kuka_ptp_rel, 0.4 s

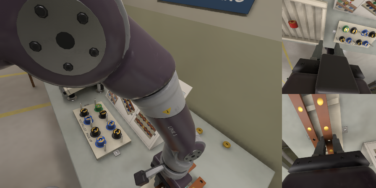R joints 22 66 9 71 -1 34 -20, 513 -377 56, 0 0 -100, 3 100 0, 26. L joints -1 22 36 80 0 41 1, 482 182 215, 0 0 -100, 0 -100 0, 40. Torso joints 853. Base. Camera 311 -454 514, 54 62 -57, 80 -59 11

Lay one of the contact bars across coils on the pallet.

R: PTP_REL {A1 -9.91, A2 -9.24, A3 3.33, A4 9.50, A5 0.19, A6 -3.43, A7 30.96}
R: GRIP(0.0)
L: PTP_REL {A1 -0.04, A2 0.03, A3 -0.01, A4 -0.03, A5 -0.02, A6 0.03, A7 0.05}
